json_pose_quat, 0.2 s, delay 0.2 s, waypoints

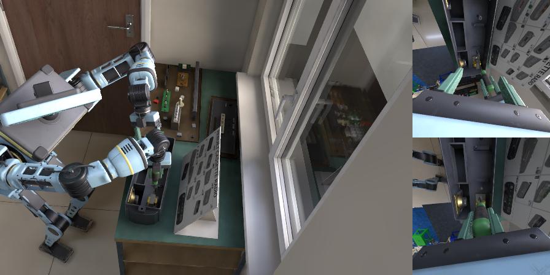R 581 32 223, 0 -2 -100, 88 47 -1, 29. L 499 135 289, 37 -30 -88, 93 11 36, 80. Base. Camera 943 -758 1461, -15 65 -75, 92 36 13
{"right": {"position": [0.581, 0.032, 0.223], "rotation": [0.005, 0.513, 0.858, -0.009], "gripper": 0.029}, "left": {"position": [0.499, 0.135, 0.289], "rotation": [0.246, 0.668, 0.703, 0.020], "gripper": 0.080}, "base": [0.000, 0.000, 0.000]}

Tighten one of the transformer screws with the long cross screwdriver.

{"right": {"position": [0.578, 0.035, 0.223], "rotation": [0.003, 0.083, 0.997, -0.010], "gripper": 0.000}, "left": {"position": [0.499, 0.136, 0.289], "rotation": [0.247, 0.668, 0.702, 0.014]}}
